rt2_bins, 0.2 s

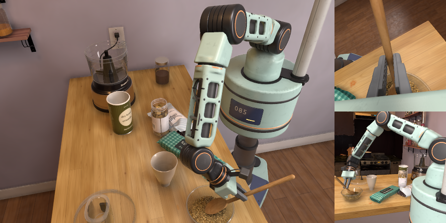R 572 169 1106, -32 63 -71, 89 45 -1, 11. Camera 1099 248 1841, -64 -45 -63, -56 83 -2

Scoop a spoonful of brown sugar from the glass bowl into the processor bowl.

0 129 125 118 117 121 128 254
